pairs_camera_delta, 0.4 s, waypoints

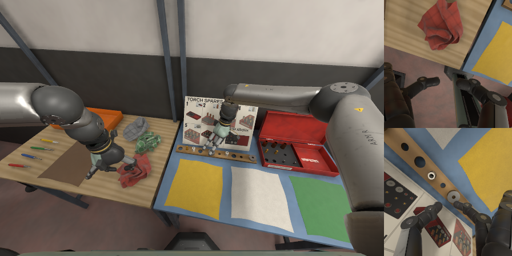R 148 88 720, -9 76 65, -73 40 -56, 21, tips 0 -20 144, 23 102 129, 0 18 146, -23 98 133. L -268 159 485, -1 70 71, 100 -6 7, 28, tips 0 24 129, 23 -102 129, 0 -22 130, -23 -103 129. Base. Head 0 45. Camera 669, 0 -70 -71

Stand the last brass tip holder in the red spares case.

R: position x=-161 y=-13 z=+13 rotation rx=+0.1 ry=-0.1 rz=+0.1 grip=-1 thumb thumb_x=+0 thumb_y=+1 thumb_z=+0 index index_x=+0 index_y=+0 index_z=+0 middle middle_x=+0 middle_y=-1 middle_z=+0 ring ring_x=+0 ring_y=+4 ring_z=-4 | L: position x=+0 y=+0 z=+0 thumb thumb_x=+0 thumb_y=+0 thumb_z=+0 index index_x=+0 index_y=+0 index_z=+0 middle middle_x=+0 middle_y=+0 middle_z=+0 ring ring_x=+0 ring_y=+0 ring_z=+0 | base forward=+0 left=+0 turn_left=+0.0
